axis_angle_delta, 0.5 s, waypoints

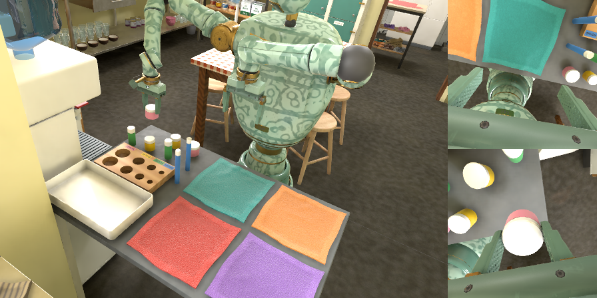R 283 -445 129, 1 0 -100, 0 -100 0, 53. L 348 -13 296, 0 0 -100, 0 -100 0, 110. Base. Camera 1211 352 816, -73 -35 -58, -50 86 11

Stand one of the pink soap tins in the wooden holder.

right position: 8.0 0.7 2.6; rotation: 0.64 0.10 -0.76 0.2; gripper: 4.9
left position: 0.0 0.0 0.0
base: 0.0 0.0 0.0
